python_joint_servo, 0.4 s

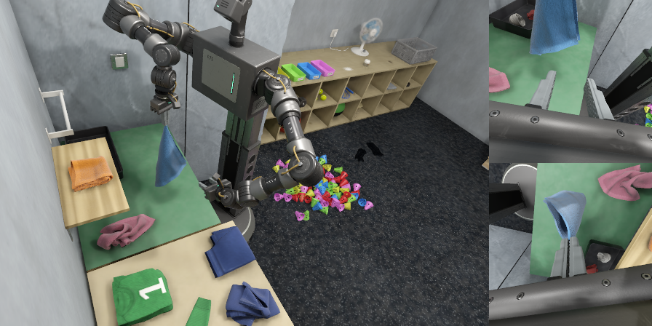R joints 118 6 -103 119 -68 20 107, 403 -39 1238, 0 0 -100, 99 11 0, 1. L joints 73 57 -119 104 -14 37 37, 381 199 1038, -19 -89 -42, -98 21 0, 43. Torso joints 935. Base. Camera 1062 803 2058, -61 -39 -69, -64 75 15
right.servo_j([2.058, 0.107, -1.796, 2.069, -1.186, 0.341, 1.867])
right.gripper.move(0.001)
left.servo_j([1.278, 0.993, -2.082, 1.821, -0.237, 0.647, 0.650])
left.gripper.move(0.043)
torso.move(0.935)
base.move(0.000, 0.000, 0.000)

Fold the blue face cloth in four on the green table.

right.servo_j([2.037, 0.107, -1.824, 2.061, -1.175, 0.315, 1.648])
right.gripper.move(0.000)
